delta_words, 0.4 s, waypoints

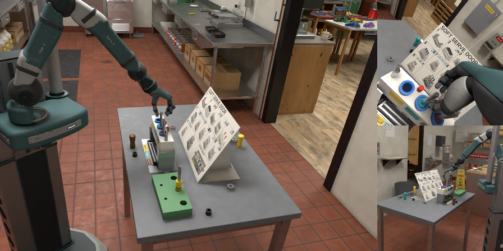R -72 641 1256, 0 100 2, 94 0 35, 28, tips 15 25 125, 21 68 125, 4 68 125. Base. Camera 1714, 4 49 87, 100 -7 0

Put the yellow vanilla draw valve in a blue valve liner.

R right 12 up 38 near 39 cw 4 open 4t500498500i500502500m500502500 B500500500
